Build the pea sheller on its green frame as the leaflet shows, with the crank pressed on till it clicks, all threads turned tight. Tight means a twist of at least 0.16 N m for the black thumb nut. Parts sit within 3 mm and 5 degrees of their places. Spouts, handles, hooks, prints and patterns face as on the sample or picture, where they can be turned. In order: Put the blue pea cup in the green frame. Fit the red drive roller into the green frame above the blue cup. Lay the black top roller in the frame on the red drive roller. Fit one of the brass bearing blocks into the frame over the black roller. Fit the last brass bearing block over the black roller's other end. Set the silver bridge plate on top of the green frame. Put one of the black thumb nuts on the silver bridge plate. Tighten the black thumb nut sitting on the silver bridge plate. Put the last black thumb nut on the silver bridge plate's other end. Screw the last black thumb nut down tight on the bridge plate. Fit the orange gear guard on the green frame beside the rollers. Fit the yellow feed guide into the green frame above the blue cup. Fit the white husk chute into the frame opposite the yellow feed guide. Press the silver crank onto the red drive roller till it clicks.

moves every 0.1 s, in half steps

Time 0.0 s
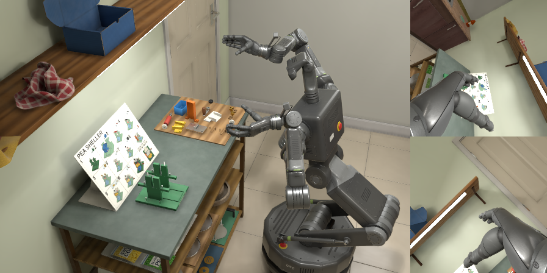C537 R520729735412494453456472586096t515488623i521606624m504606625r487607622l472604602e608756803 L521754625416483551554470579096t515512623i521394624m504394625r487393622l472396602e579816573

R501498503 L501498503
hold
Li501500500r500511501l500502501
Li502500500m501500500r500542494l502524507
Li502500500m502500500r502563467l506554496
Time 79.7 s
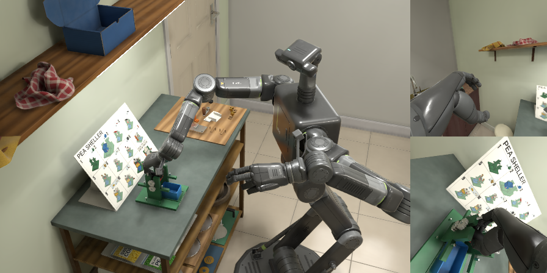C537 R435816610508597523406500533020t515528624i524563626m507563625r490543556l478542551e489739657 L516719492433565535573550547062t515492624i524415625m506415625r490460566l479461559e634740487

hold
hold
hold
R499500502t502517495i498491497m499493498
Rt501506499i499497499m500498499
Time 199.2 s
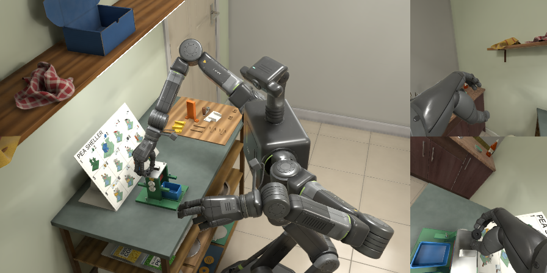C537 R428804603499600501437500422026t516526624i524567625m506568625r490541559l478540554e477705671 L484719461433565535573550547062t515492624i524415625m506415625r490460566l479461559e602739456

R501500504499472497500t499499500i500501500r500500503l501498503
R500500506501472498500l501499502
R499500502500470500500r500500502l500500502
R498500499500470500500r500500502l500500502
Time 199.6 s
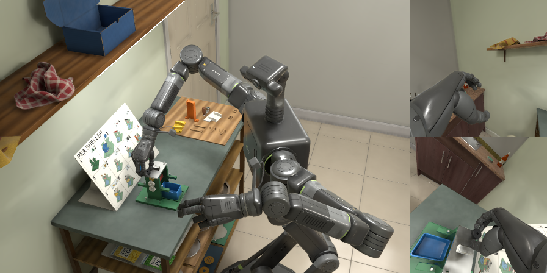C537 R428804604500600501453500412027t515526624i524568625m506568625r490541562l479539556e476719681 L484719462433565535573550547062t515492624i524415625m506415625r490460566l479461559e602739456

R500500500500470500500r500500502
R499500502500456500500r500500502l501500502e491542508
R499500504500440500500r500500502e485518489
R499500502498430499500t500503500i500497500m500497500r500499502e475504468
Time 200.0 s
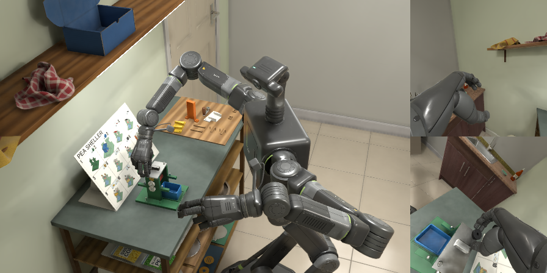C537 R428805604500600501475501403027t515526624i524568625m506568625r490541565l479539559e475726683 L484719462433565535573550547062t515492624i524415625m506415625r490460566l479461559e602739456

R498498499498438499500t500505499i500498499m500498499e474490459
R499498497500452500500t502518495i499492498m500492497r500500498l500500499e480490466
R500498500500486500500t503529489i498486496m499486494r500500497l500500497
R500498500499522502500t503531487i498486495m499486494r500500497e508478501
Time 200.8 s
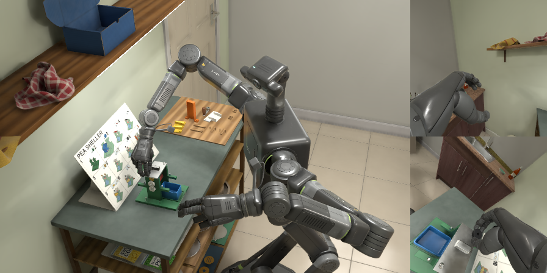C537 R428805604500600500471500404016t516532624i523562624m505563624r490540561l479540555e475713675 L484719462433565535573550547062t515492624i524415625m506415625r490460566l479461559e602739456

R496498501500524500500t501515496i499495499m501494498l500500498
R497498501500518500500t501511497i499497499m500495499r500501497l500500498
R497498501500518500500t501508498i500498500m500496499l500501498
R497500501500518500500t500506498i500499500m500497499
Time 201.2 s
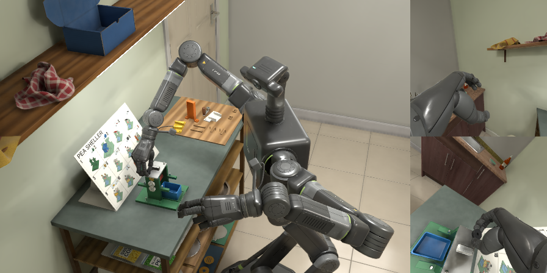C537 R428804603500600500453500412018t515531624i523563625m506564625r490541557l479540552e476707671 L484719462433565535573550547062t515492624i524415625m506415625r490460566l479461559e602739456

R497500503502518501500t500504499i500499500m500498499r499501499l500501499e502476475
R497500503502518501500t500504499r499502500e501482484
R497500503500520500500t500505499m500497499l500500501e503490492
R497500503500520500500t501507498m500496499e503496499
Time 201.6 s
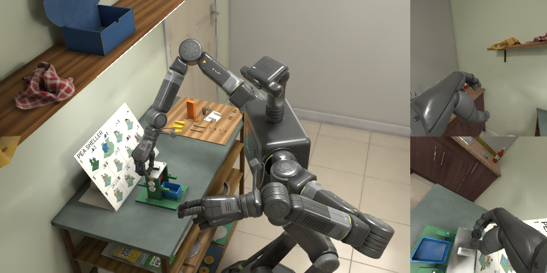C537 R428804603500600501443500418019t515530624i524563625m506565625r490542557l478541551e476703668 L484719462433565535573550547062t515492624i524415625m506415625r490460566l479461559e602739456

R497500501500520500500t501508498i499498499r500500499l500501500e503498499
R497500501500518500500t501509498i499496499m500495499e501498498
R500502500501522498500t500509498l500500499
R499500502501538498500t500510497m500494498r500501499
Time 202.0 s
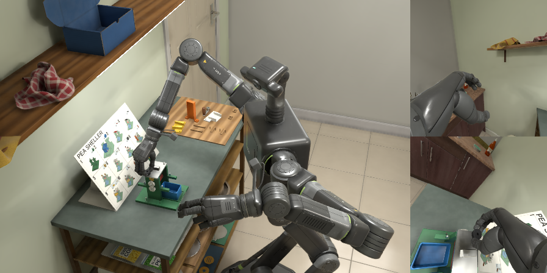C537 R428804603500600501433501426018t515531624i523563625m506565625r490542556l478542551e477703668 L484719462433565535573550547062t515492624i524415625m506415625r490460566l479461559e602739456

R497500503500556500500t501508498i500497499m500495498
R496500505499566502500t502507499i500498500m500496499
R497500503499572502500t502505499i500499500
R497500503499586502500t500504499m499497499r500499502l501500501
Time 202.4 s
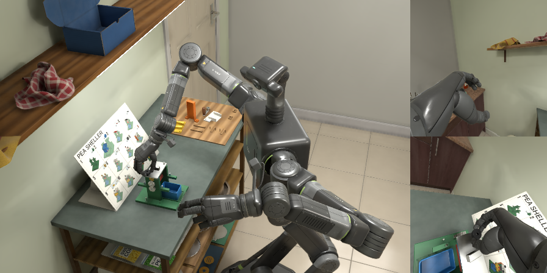C537 R428804603500600500409500459019t516530624i524564625m507565625r490543556l478542551e475713675 L484719462433565535573550547062t515492624i524415625m506415625r490460566l479461559e602739456

R497500503500588500500t500502499i500499499m500498499r500499501
R497500503500572500500t500501500m500499500r500500499l499500500
R497500503500540500500t500499500i500501500m500501500r500501499l499500499
R499500504500500500500t500499500i500502500m500502500l500500499
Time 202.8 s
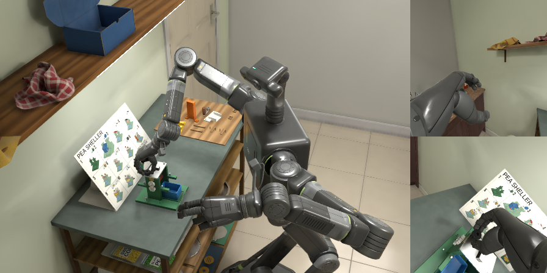C537 R428804603500600500400500503020t515529624i524563625m507565625r490543556l477542551e470713667 L484719461433565535573550547062t515492624i524415625m506415625r490460566l479461559e602739456

R499500504500462500500t500499500i500503501m500503500
R499500504500426500500t500499500i500503500
R499500504500412500500t500499500
R499500502500416500500t499499500
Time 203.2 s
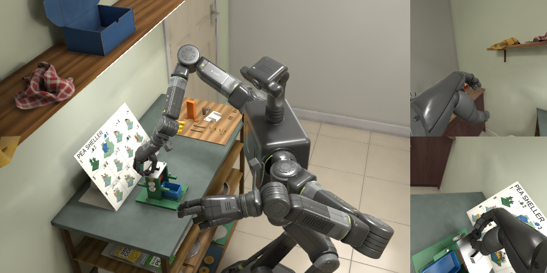C537 R428805604500600501404500474025t516527625i524566625m507568626r490543556l478542551e474713674 L484719462433565535573550547062t515492624i524415625m506415625r490460566l479461559e602739456

R500500500501428498500r500499502l501499502
R503500499499434497500r500500504l501497503
R500498500498444499500t500499500r500498505l501498505e507450460
R496496501499458502500r500499503l500499503
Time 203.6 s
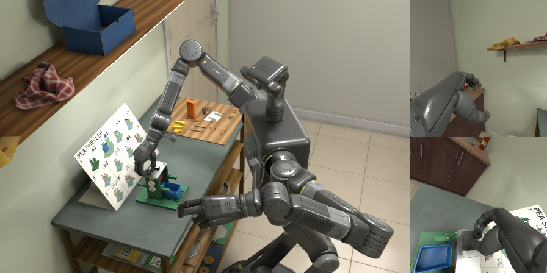C537 R429805603501600501430501428026t515526625i524567625m507568626r490542560l478539554e477706671 L484719462433565535573550547062t515492624i524415625m506415625r490460566l479461559e602739456

R494498500499468502500r500500502l500500502
R497500501500470500500r500500502l500500502
R500500506498470499500
R500498506500470500500r500500502l501500502
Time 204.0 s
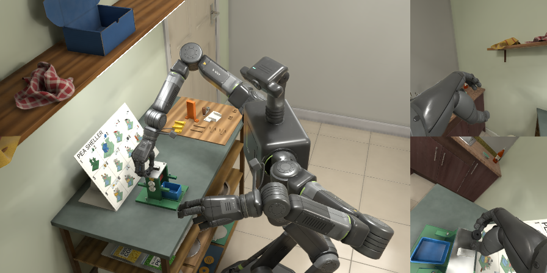C537 R428804603500600500447500415027t515525625i524567625m507568626r490542563l478539557e477715679 L484719462433565535573550547062t515492624i524415625m506415625r490460566l479461559e602739456

R499500502500470500500r500500502l501500502
R500500500500470500500
R500500500500466500500r500499501l500500502
R499500502500450500500r500499501l500500501e487534500
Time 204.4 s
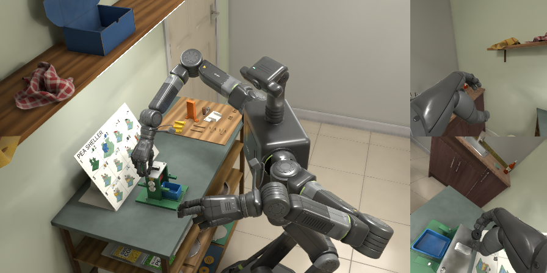C537 R428804603500600501465501406027t515525625i524567625m507568626r490541565l479539559e476725684 L484719462433565535573550547062t515492624i524415625m506415625r490460566l479461559e602739456

R499500504500436500500e480508478
R497498501498432499500t500504500i500497501m500496500r500499501e473492461
R498500499498440499500t501510498i499497500m499495499e475488460
R499500497500466500500t500502500i500499500m500498500
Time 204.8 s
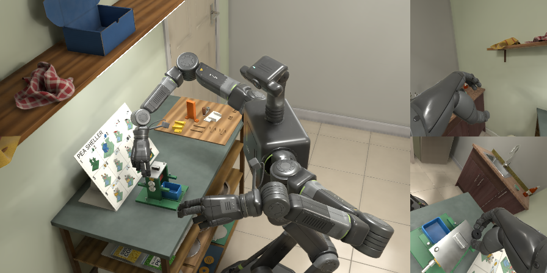C537 R428804604500600500506500400021t515529624i524565626m506565625r490540566l479539560e472725678 L483719462433565535573550547062t515492624i524415625m506415625r490460566l479461559e602739456

R500500500500500500500t500504499i500498499m500498499e499482489
R499498502500538500500t500510497i500495499m500495498r500500498l500501498
R499500502500574500500t501517495i499492498m500493497r500500497l501500497
R500498500499582502500t501517495i499492498m499492497r500500497l501500497
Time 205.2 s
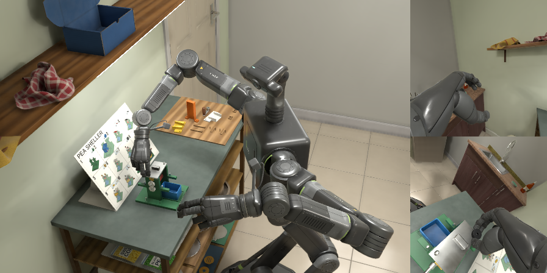C537 R428805604500600500496500400019t515530624i524563625m506564625r490540565l479539558e473719677 L483719462433565535573550547062t515492624i524415625m506415625r490460566l479461559e602739456

R500498500499560502500t502515495r500500497l501501497
R498498499500534500500t502514496i499494498r500500497l501500498
R498498499500520500500t502512497i499495499m500493498r500500497l500500498
R497498501500518500500t502510497i499496499m500494498r500500497l500500498
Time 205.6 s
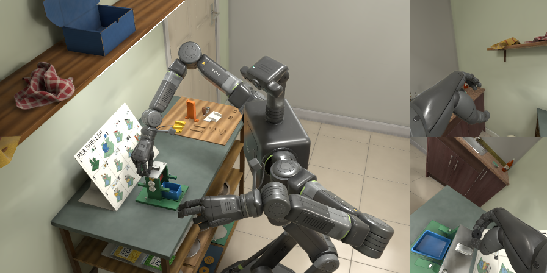C537 R428805603500600500458500409018t515530624i524562625m506564625r490540561l479539555e476709673 L484719462433565535573550547062t515492624i524415625m506415625r490460566l479461559e602739456

R497498501500518500500t502509497i499497499m500496498l500500498
R497498501500518500500t502507498i499498499m500497498r500501498l500501498
R499500504502520501500t501506499m500497499e503476478
R499498504502520501500t501507498m500496499e503484486
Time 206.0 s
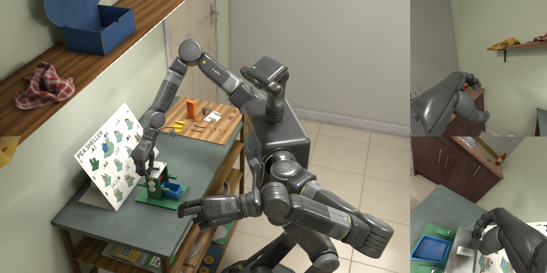C537 R428805603500600500447500415019t515530624i523563625m506564625r491541558l479540552e476704668 L484719462433565535573550547062t515492624i524415625m506415625r490460566l479461559e602739456

R499500504500518500500t501511497i499495499m500494498r499501499l500501499e502492494
R497500501500518500500e503496499
R499500502500520500500t501510498e503498499
R499498502500520500500t501509498r500501499
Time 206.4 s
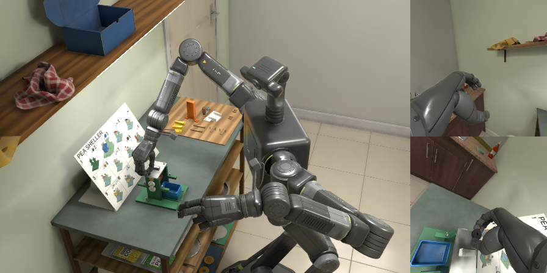C537 R428805603500600501438501421018t516530624i523563625m506564625r490541557l478541552e477703668 L484719462433565535573550547062t515492624i524415625m506415625r490460566l479461559e602739456

R499500502499530497500t501508498i500496499m500495498e500526532
R499500502500546500500t501507498m500496499r500501499
R497500503499562502500t502506499i500498499
R497498503499568502500t502505499m500497499r500501500
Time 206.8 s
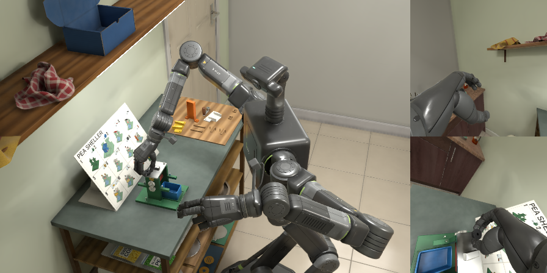C537 R428805603500600501418501443019t515530624i524563625m506565625r490542556l478541551e476711675 L483719462433565535573550547062t515492624i524415625m506415625r490460566l479461559e602739456

R497498503500580500500t502504499r500500501l500500501
R497500501500592500500t500503499i499498500
R497500501499582502500t500501500i500499500m500499500
R497498501499560502500t499500500i500501500m500501500r500500499l500500499
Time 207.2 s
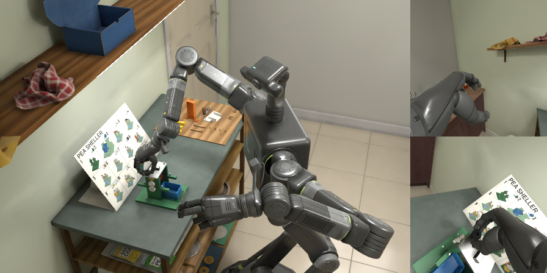C537 R428805603500600500400500495020t516529624i524563625m507564625r490542557l478541552e471714669 L484719462433565535573550547062t515492624i524415625m506415625r490460566l479461559e602739456

R499498504500518500500t500499500
R499500504500480500500t501499500i500502500m500502500
R499500504501442498500t501498500i500502500m500502500
R499500504501416498500i500502500m500502500
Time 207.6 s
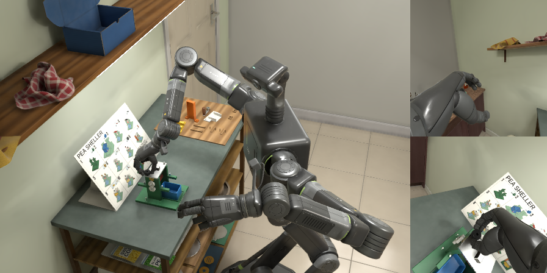C537 R428805603500600500401500489024t516527624i524565625m507567625r490542556l478541551e472714670 L484719462433565535573550547062t515492624i524415625m506415625r490460566l479461559e602739456

R499500504500412500500
R499500502498422499500r500499502l500500501
R502500501498432499500i500501500l501497503
R500500500501438498500r500498503e507446460
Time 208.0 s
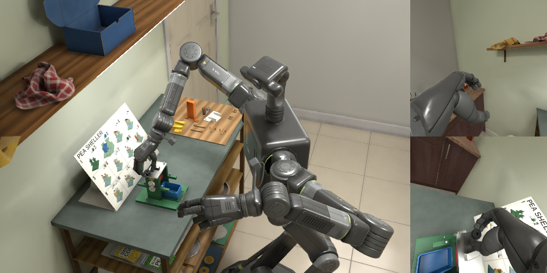C537 R428805604501600500421501439026t516526624i524567625m507568625r490541558l478541552e476710675 L484719462433565535573550547062t515492624i524415625m506415625r490460566l479461559e602739456

R500498500500450500500t499500500r500499506l501498503
R494496498499464502500l500501504
R496498501497470501500l500501504
R499502504498472499500r500500502
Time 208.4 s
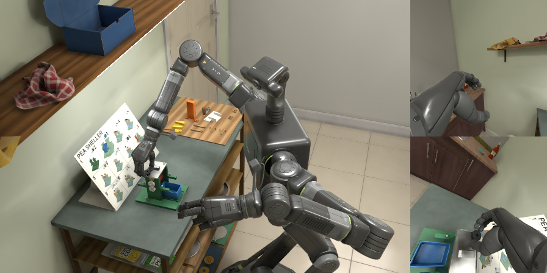C537 R428804603500600501441501420027t515526625i524567625m507568625r490540563l478539557e476709674 L484719461433565535573550547062t515492624i524415625m506415625r490460566l479461559e602739456

R500500506500470500500r500500502
R499500502500470500500l501500501
R500498500500470500500
R500500500500470500500r500500501l500500501
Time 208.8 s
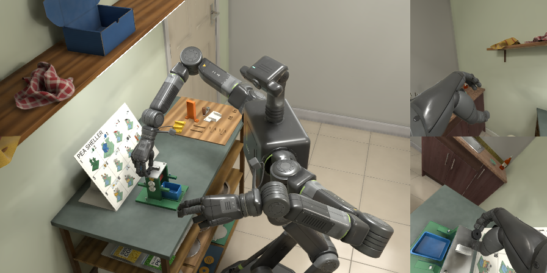C537 R428805604500600500458500409027t515526624i524567625m507568625r490540565l479539559e476721683 L484719462433565535573550547062t515492624i524415625m506415625r490460566l479461559e602739456

R499500502500458500500e494538511
R499502504500442500500e483522488
R499500504500432500500t500503500i500499500m500497500e477500469
R498498499500436500500t500504499m500498499e475492462
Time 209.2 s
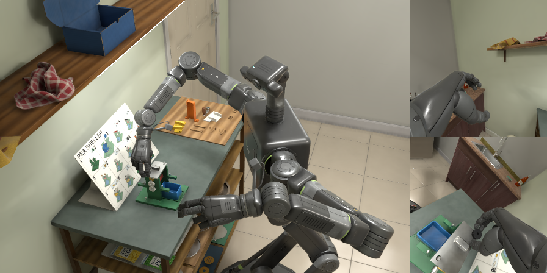C537 R428805604500600501485501401026t515526624i524567625m507568625r490540566l478539559e474726681 L484719462433565535573550547062t515492624i524415625m506415625r490460566l479461559e602739456

R499498497498448499500t501516495i499493498m499493497r500500498l501500499e477492463
R500498500498468499500t503528489i498487496m499487494r500500497l501500497
Rt503531487i498486495m499486494
Rr500500497l501500497
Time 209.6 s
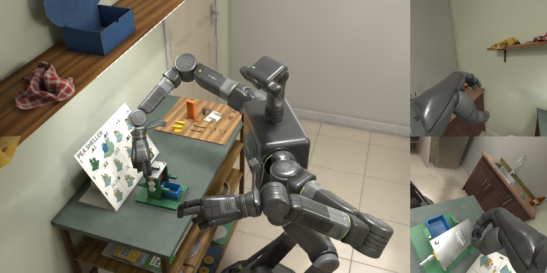C537 R428805604500600500516500401016t516532623i523563624m506564624r490540563l479539557e471725677 L483719462433565535573550547062t515492624i524415625m506415625r490460566l479461559e602739456

Rt502528488i498488496r500500497
Rt501525490i499489497m500488496r500500497l500500498
R499498497500508500500t501521492i499491497m500490496r500500497l500500498
R498498499500522500500t500519494i499493498m500491497l500500498
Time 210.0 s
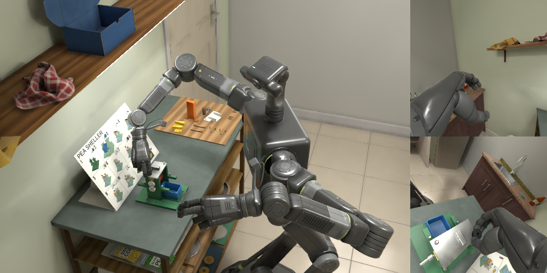C537 R428805604500600500514500401016t516532623i524563624m506564624r491540560l479540554e471725677 L483719462433565535573550547062t515492624i524415625m506415625r490460566l479461559e602739456

R498498499502546501500t500515495i499495499m500494498r500501497l500501498
R498498499502574501500t500513496i499497499m500495498l500501498e526434498
R498498499499580502500t500510497i499498499m500496498
R498498499499560502500t500510497r499501499l500501499
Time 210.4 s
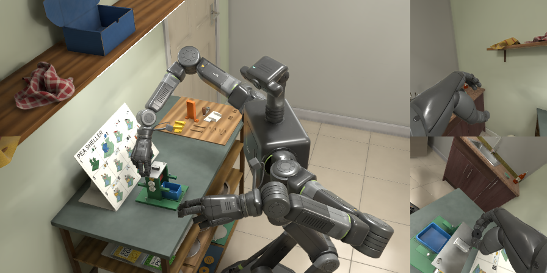C537 R428805604500600501473501404018t515531624i523563624m506564624r491541557l479541552e475715676 L484719462433565535573550547062t515492624i524415625m506415625r490460566l479461559e602739456

R498498499500534500500t500511497i500497499m500495498
R496500499500522500500t501515495i499495498m500492497r499501499
R496500501500518500500t502517494i499494498r500502499
R497498501500518500500t502518494i499494499m499491497
